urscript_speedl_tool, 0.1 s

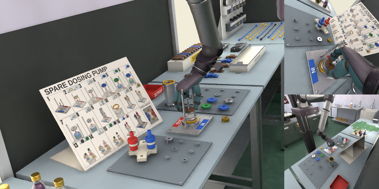R 112 495 1219, -1 100 3, -97 0 -26, 36, tips 15 21 124, 24 72 125, 6 73 125, -10 41 60, -21 40 54. Base. Camera 1369, -4 32 95, 99 13 0

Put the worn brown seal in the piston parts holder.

speedl(in_tool([0.006, -0.002, -0.071, 0.00, 0.00, 0.00]), a=5)
rq_move(198)
set_thumb([0.000, 0.000, 0.000])
set_index([0.000, 0.000, 0.000])
set_middle([0.000, 0.000, 0.000])
set_ring([0.000, 0.000, 0.000])
set_little([0.000, 0.000, 0.000])
set_base([0.000, 0.000, 0.00])
